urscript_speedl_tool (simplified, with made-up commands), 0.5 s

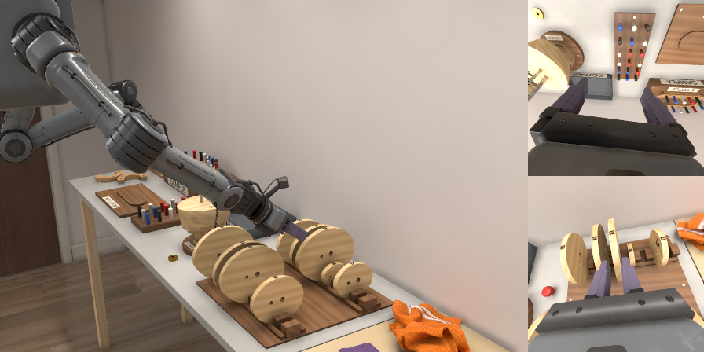R 59 660 1587, 68 63 38, 49 0 -87, 24. L -381 559 2074, 32 94 11, -33 0 94, 94. Base. Camera 818, -1 30 95, 100 4 0

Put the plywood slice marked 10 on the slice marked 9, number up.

right: speedl(in_tool([-0.011, -0.001, 0.034, 0.00, 0.00, 0.01]), a=5)
right: rq_move(191)
left: speedl(in_tool([0.000, 0.000, 0.000, 0.00, 0.00, 0.00]), a=5)
left: rq_move(0)
set_base([0.000, 0.000, 0.000])
